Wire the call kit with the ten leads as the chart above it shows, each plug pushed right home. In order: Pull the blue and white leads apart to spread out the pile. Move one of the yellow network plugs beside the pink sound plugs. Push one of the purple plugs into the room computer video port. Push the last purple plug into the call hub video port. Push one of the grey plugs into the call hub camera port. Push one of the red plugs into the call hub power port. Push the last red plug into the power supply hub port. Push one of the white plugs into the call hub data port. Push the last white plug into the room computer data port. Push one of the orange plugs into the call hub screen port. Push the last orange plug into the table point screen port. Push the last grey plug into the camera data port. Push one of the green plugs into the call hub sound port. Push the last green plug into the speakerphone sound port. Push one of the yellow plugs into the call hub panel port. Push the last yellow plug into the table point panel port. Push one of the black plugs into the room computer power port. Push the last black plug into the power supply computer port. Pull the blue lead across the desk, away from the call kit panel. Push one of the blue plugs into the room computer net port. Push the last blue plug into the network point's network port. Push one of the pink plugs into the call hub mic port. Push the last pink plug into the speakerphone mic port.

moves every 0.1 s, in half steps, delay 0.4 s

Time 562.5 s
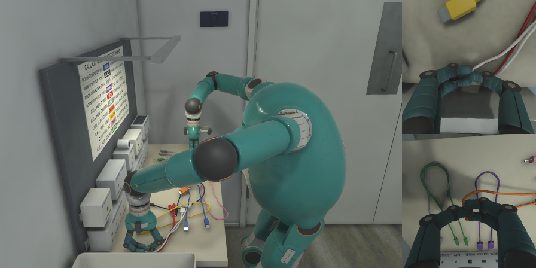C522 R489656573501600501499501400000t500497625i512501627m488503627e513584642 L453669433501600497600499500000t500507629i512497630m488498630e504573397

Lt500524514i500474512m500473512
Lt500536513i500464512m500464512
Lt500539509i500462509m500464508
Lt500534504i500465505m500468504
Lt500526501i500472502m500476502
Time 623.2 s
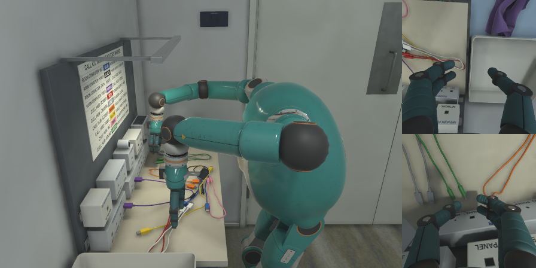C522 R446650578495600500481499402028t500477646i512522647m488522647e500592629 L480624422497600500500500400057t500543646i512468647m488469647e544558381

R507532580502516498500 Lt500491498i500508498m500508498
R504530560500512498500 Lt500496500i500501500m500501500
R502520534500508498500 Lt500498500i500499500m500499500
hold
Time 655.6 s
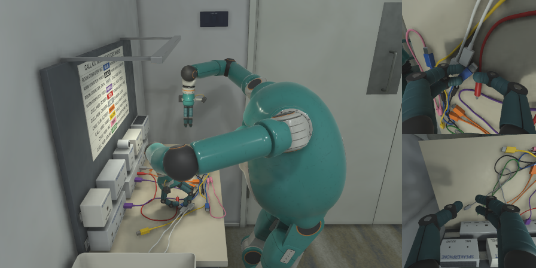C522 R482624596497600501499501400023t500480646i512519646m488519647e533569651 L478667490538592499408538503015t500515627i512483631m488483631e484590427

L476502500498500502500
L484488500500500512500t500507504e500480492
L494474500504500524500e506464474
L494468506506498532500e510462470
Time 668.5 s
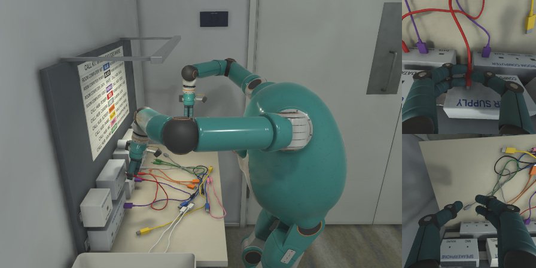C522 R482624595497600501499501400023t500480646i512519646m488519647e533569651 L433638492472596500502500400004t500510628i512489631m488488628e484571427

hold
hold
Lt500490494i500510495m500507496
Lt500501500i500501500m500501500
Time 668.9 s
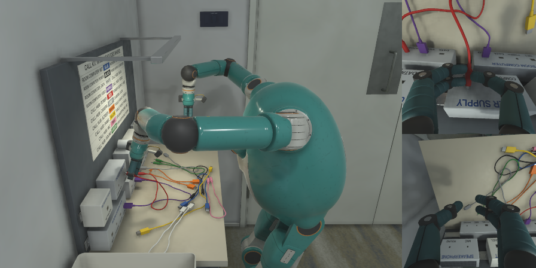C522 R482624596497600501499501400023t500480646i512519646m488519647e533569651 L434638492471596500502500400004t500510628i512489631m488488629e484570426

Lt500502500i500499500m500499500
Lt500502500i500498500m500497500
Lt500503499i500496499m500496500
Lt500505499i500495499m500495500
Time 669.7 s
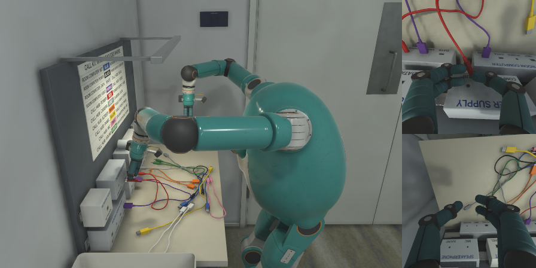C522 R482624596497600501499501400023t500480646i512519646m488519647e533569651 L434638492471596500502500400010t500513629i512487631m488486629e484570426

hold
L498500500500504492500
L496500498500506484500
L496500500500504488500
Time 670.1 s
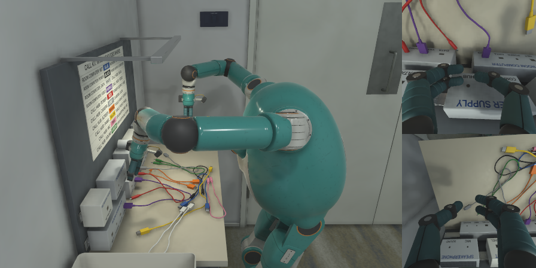C522 R482624596497600501499501400023t500480646i512519646m488519647e533569651 L434638492471596500502500400017t500517629i512483630m488483630e484570426

L498500500
hold
hold
hold
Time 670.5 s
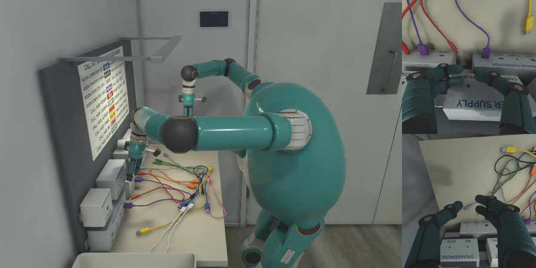C522 R482624596497600501499501400023t500480646i512519646m488519647e533569651 L433638491477597500500500400018t500518629i512483630m488483630e484570427

Lt500496500i500504500m500504500
Lt500495500i500505500
Lt500495500i500505500m500504500
Lt500496500i500505500m500504500
Lt500497500i500505500m500504500
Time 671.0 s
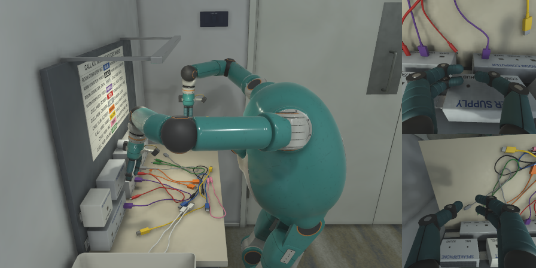C522 R482624596497600501499501400023t500480646i512519646m488519647e533569651 L433638491478598501499501400017t500518629i512483630m488483630e483571428

Lt500497500i500505500m500504500
Lt500496500i500505500m500504500
Lt500496500i500505500m500504500
Lt500496500i500503500m500505500
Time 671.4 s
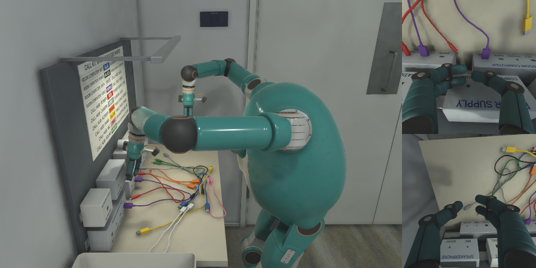C522 R482624596497600501499501400023t500480646i512519646m488519647e533569651 L433638491478598501499500400006t500512629i512489631m488489630e483571428

Lt500498499i500502499m500502500
Lt500492494i500507495m500507496
Lt500485488i500513491m500512492
Lt500484488i500514491m500513491
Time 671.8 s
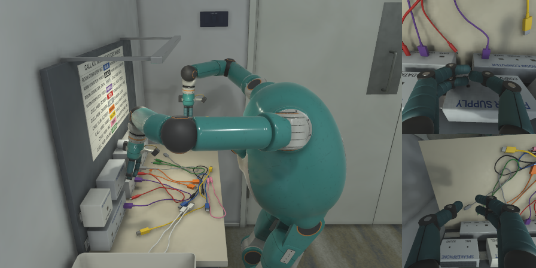C522 R482624596497600501499501400023t500480646i512519646m488519647e533569651 L433638491478598501499501400000t500507630i512495631m488493630e483571428

L500500500500500498500t500489493i500510495m500509495
L500496500498500486500t500496498i500504499m500503499
L500494500498498476500t500501500i500501500m500500501
L498494500500498482500t500503501i500498501m500498501
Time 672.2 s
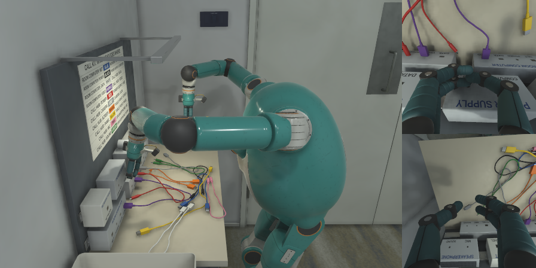C522 R482624596497600501499501400023t500480646i512519646m488519647e533569651 L433638491478598501499501400000t500502626i512499628m488498628e483571428

L496498500t500503501i500497501m500498501
L496500500
L494502500t500501500i500499500
L490502500
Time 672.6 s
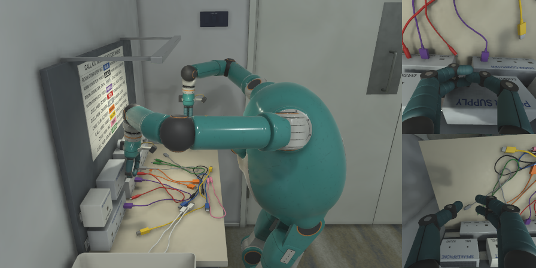C522 R482624596497600501499501400023t500480646i512519646m488519647e533569651 L433637491489599500500500400000t500504627i512498629m488497629e482571430

L490500500
L490500500t500499500
L488500500
L488500500m500501500
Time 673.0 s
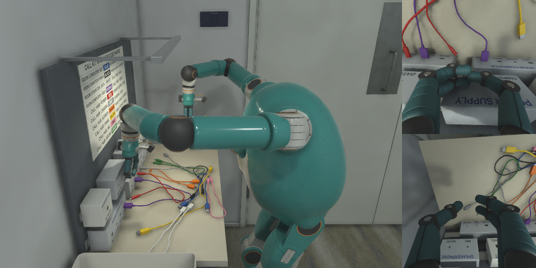C522 R482624596497600501499501400023t500480646i512519646m488519647e533569651 L432637491490600500500500400000t500506628i512496630m488496630e482571432

Li500501500
hold
hold
L496500498
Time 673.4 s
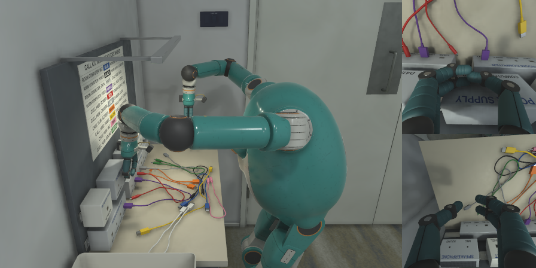C522 R482624595497600501499501400023t500480646i512519646m488519647e533569651 L432637492491600500499500400000t500505628i512496630m488496630e482572433

L502500498t500499500
L502502500
hold
hold
hold
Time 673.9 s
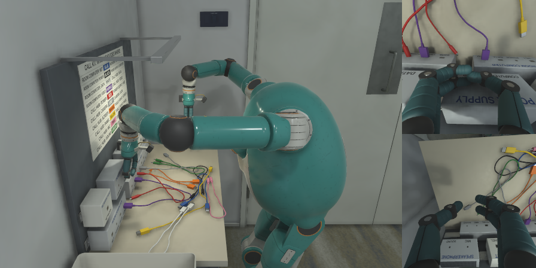C522 R482624596497600501499501400023t500480646i512519646m488519647e533569651 L432637492490599500499500400000t500505628i512496630m488497630e482572432

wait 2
Lt500502500i500498500m500497500
Lt500508501i500492500m500492500
Lt500513502i500488500m500488501
Lt500511501i500489500m500488501
Lm500490501
Lm500493500
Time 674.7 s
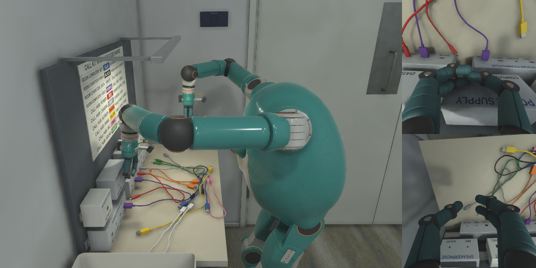C522 R482624596497600501499501400023t500480646i512519646m488519647e533569651 L432637492490600500500500400000t500505628i512496630m488496630e482572432

Lm500495500
hold
hold
Lm500500501
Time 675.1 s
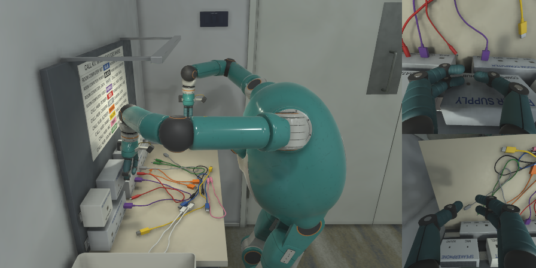C522 R482624596497600501499501400023t500480646i512519646m488519647e533569651 L432637492490600500500500400017t500518630i512484630m488484630e482572432

Lm500501500
Lm500502500
L502502502498500500500m500502500
L520512512490500496500m500502500
L540526524482500494500m500502500
L544544528478498492500
L536558526476498492500e485516562
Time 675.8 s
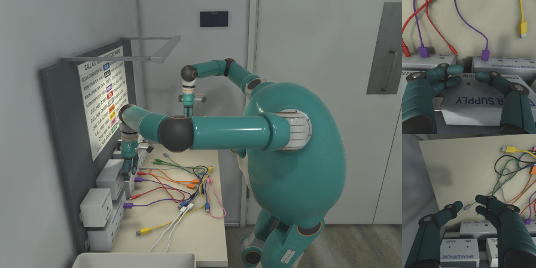C522 R482624596497600501499501400023t500480646i512519646m488519647e533569651 L432637492490600500500500400020t500519629i512483630m488480631e482572432

L526568526474498490500
L516570528474498492500
L504574524482500494500
L494570522490500496500
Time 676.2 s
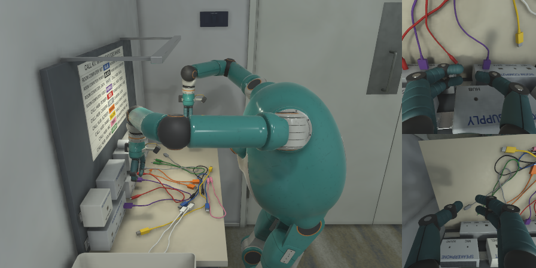C522 R482624596497600501499501400023t500480646i512519646m488519647e533569651 L438642495494599489500489401019t500519629i512483630m488483631e480573439

L490562514
L494548508
L506528500
L520510498
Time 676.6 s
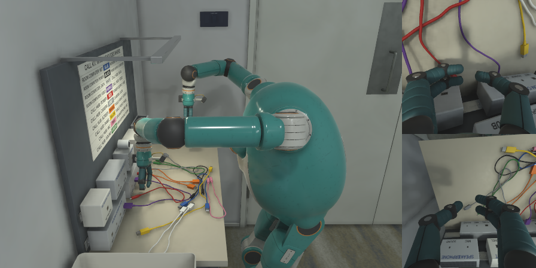C522 R482624596497600501499501400023t500480646i512519646m488519647e533569651 L442657500500596472500472404019t500519629i512483630m488483631e477581454

L528502498
L530502498e500490488
L528502498
L528500498
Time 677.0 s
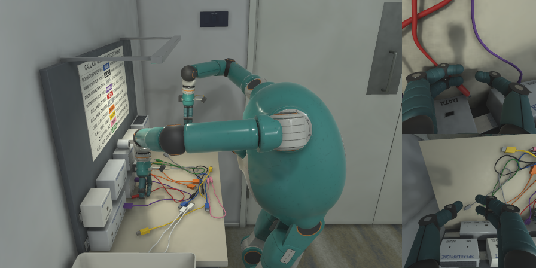C522 R482624596497600501499501400023t500480646i512519646m488519647e533569651 L441668502501596470500470404018t500519629i512483630m488483630e477588460

L528502498m500499501
L526500498m500498501
L518490496506494502500
L506476494514486504500
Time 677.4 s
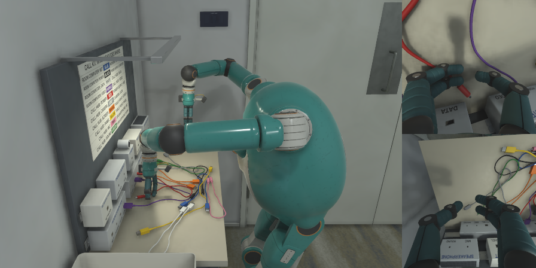C522 R482624596497600501499501400023t500480646i512519646m488519647e533569651 L447668502501596471500471404018t500519629i512483630m488484630e478586456

L496468496518480506500m500499501
L492470500520478506500
L484478508520478506500m500501500
L476488514520480506500
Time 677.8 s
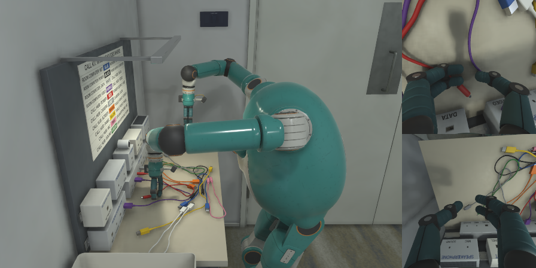C522 R482624596497600501499501400023t500480646i512519646m488519647e533569651 L453667501500596472502472404018t500519629i512483630m488483630e478585453

L472492516520480506500
L472494514518480506500
L482496510512488504500
hold
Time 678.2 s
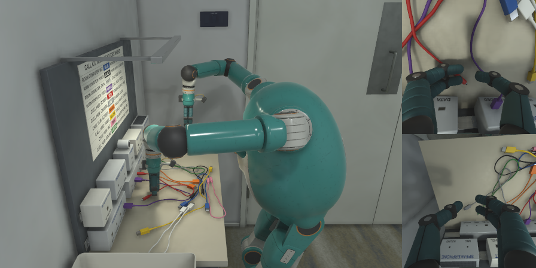C522 R482624595497600501499501400023t500480646i512519646m488519647e533569651 L451661502499599486518486403019t500519629i512483630m488482631e478583444

hold
hold
hold
L500490500500490500500e498486500
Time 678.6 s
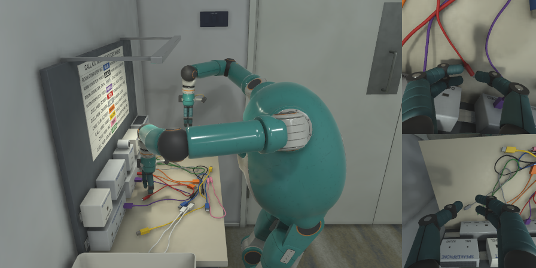C522 R482624596497600501499501400023t500480646i512519646m488519647e533569651 L446660505496600498531499405018t500519629i512483630m488483631e479584442

L500480500500480500500
L500480500500472502500
L500488500500468500500
L500492500500466500500
L500494500500466500500
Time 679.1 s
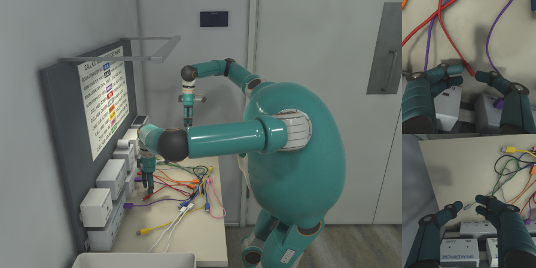C522 R482624595497600501499501400023t500480646i512519646m488519647e533569651 L446659505496600498533499406018t500519629i512483630m488483631e479583441

L498494498500466500500
L498496498500466500500
L498500498500466500500
L498504498500470500500
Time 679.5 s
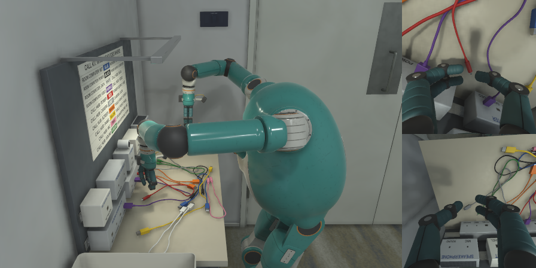C522 R482624596497600501499501400023t500480646i512519646m488519647e533569651 L446656505496600497554499416018t500519629i512483630m488483631e479581442

L500504498500482500500
L500502500
L500502500500498500500
hold
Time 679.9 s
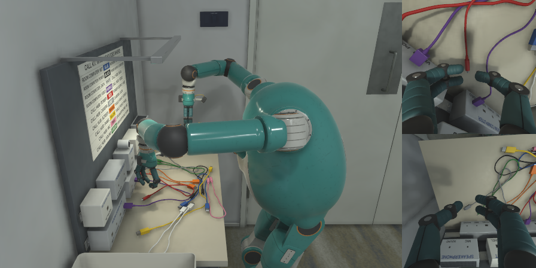C522 R482624596497600501499501400023t500480646i512519646m488519647e533569651 L445655505497600496573499432018t500519629i512483630m488483631e479581442

L500500500
hold
hold
L496520500500504500500e500504504
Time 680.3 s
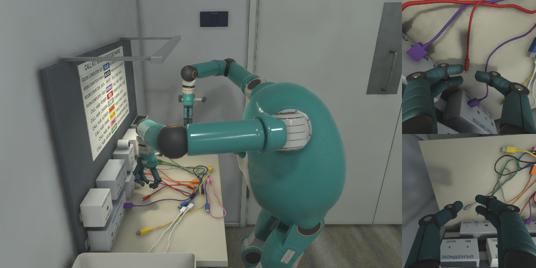C522 R482624596497600501499501400023t500480646i512519646m488519647e533569651 L445656505497600496579499438018t500519629i512483630m488483631e478582442

L494540498500506500500
L494550498500506500500
L494550500
L496542502500502500500
L498534500
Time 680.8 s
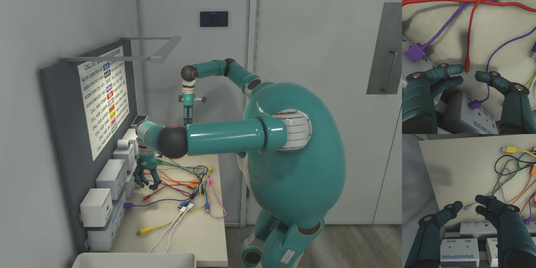C522 R482624596497600501499501400023t500480646i512519646m488519647e533569651 L445659505497600496578499437018t500519629i512483630m488483631e478582443

L500520500
hold
hold
Li500499501
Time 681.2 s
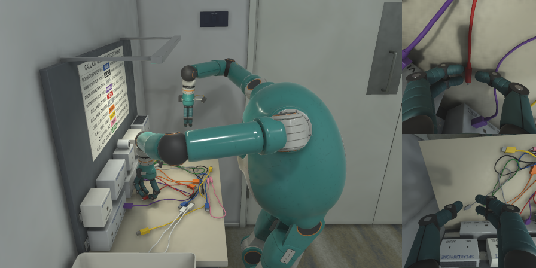C522 R482624596497600501499501400023t500480646i512519646m488519647e533569651 L444668505498600496576499435018t500519629i512483630m488483631e478588444

Lt500499500
hold
Li500499502
Lt500500501
Lt500496501i500503502m500504500
Lt500495500i500504501m500505500
Li500505501m500505500
Lt500496500i500505500m500505500
Lt500502500i500505501m500501500
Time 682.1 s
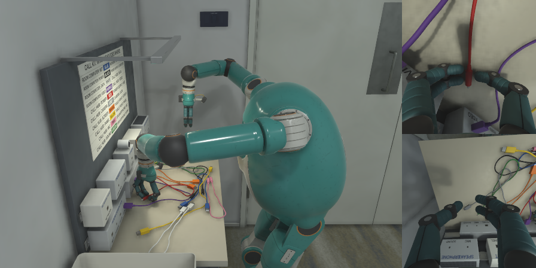C522 R482624596497600501499501400023t500480646i512519646m488519647e533569651 L443670504497600496576499436017t500518629i512484630m488483631e479589445

Lt500498498i500502499m500503498
Lt500490492i500508495m500509494
Lt500482487i500512492m500515491
Lt500483488i500513492
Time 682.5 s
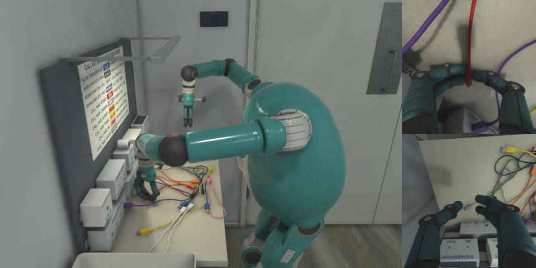C522 R482624596497600501499501400023t500480646i512519646m488519647e533569651 L443670505497600496576499436008t500513630i512488630m488488631e478589445

Lt500486492i500511495m500512494
Lt500487493
Lt500487492
Lt500485490i500513493m500514492
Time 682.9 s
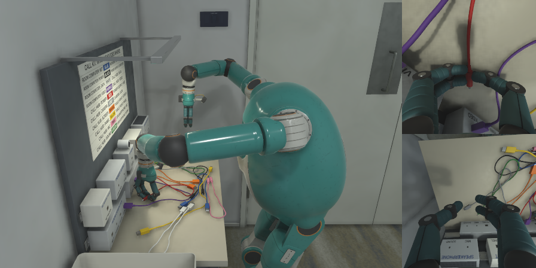C522 R482624596497600501499501400023t500480646i512519646m488519647e533569651 L444670505498600496576499436004t500512627i512490629m488490629e478589445

L500496498t500482487i500516491m500517490
L504472496t500481487
L504444492500504500500i500516490
L500434484500516500500t500481486m500518489
L494444480500532500500e504462476
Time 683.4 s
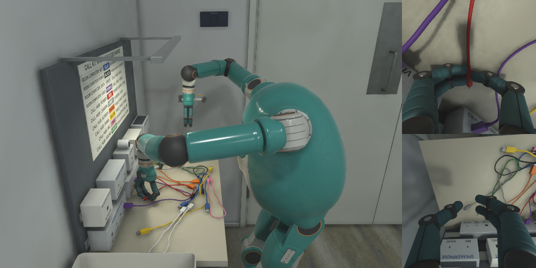C522 R482624596497600501499501400023t500480646i512519646m488519647e533569651 L444670504498600496576499435004t500511628i512490629m488490630e479589445

L490458482500548500500e504470482
L490468486500558500500e504480484
L492474488500562500500e506486484
L496476488500562500500e506486482
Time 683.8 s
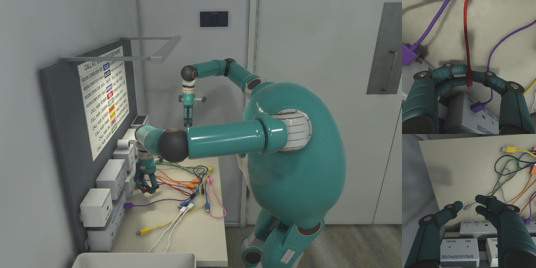C522 R482624596497600501499501400023t500480646i512519646m488519647e533569651 L444659502497600496571499429003t500511628i512490630m488490630e479584441

L496472486500564500500
L496472486498562500500
L494458480498546502500
L492448474500530500500
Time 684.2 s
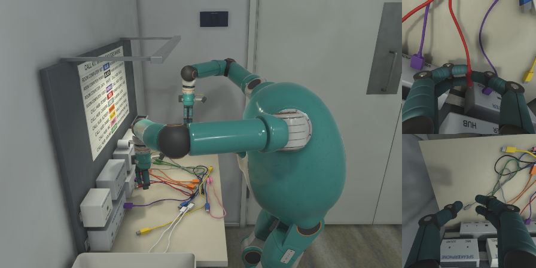C522 R482624596497600501499501400023t500480646i512519646m488519647e533569651 L442652499495600498535500406003t500511628i512490630m488490630e480579437

L486448474500516500500
L482458478
L488474488
hold
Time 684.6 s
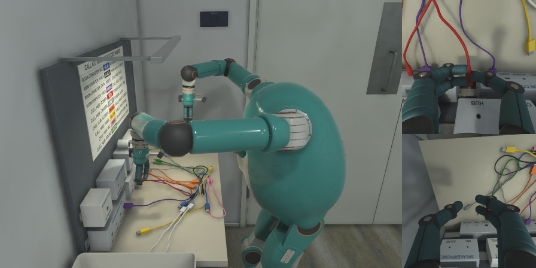C522 R482624596497600501499501400023t500480646i512519646m488519647e533569651 L441644495494600500497500400003t500511628i512490630m488490630e481575433

L500500500
hold
hold
L498502500500500502500
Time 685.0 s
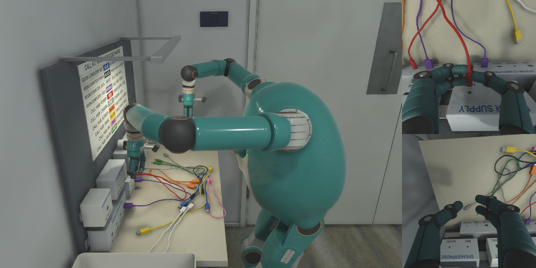C522 R482624596497600501499501400023t500480646i512519646m488519647e533569651 L438637492494600501492500400003t500511628i512490630m488490630e483571430

L494502500
L492502498500500502500
L490500500
L488500500
L488500500
L490500500
